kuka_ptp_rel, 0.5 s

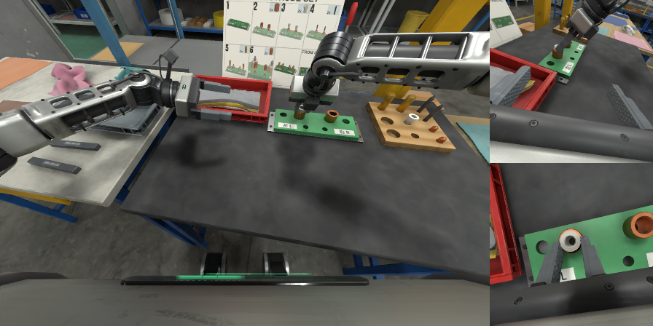R joints 95 40 -102 99 -115 72 76, 550 -182 883, 46 -8 -88, -17 -98 0, 27. L joints 68 46 -79 86 -26 46 -86, 503 51 938, 7 -98 -21, -100 -7 0, 110. Torso joints 342. Base. Head 0 55. Camera 112 0 1205, 58 0 -82, 0 -100 0

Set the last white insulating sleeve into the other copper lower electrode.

R: PTP_REL {A1 0.38, A2 0.39, A3 0.38, A4 0.54, A5 0.18, A6 0.14, A7 0.14}
R: GRIP(41.6)
L: PTP_REL {A1 0.00, A2 0.09, A3 0.01, A4 0.16, A5 -0.01, A6 -0.06, A7 0.01}
